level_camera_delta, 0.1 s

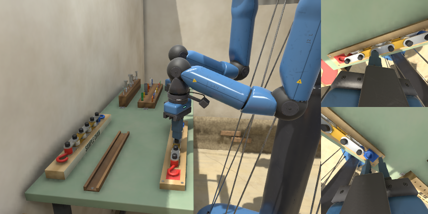R 69 363 916, 0 100 0, -69 0 72, 25. L 58 378 714, 0 100 0, 60 0 80, 0. Base. Camera 452, 0 36 93, 100 -1 0

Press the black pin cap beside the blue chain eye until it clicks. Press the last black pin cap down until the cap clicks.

R493499544500507500533 L493490477500503500540 B500500500
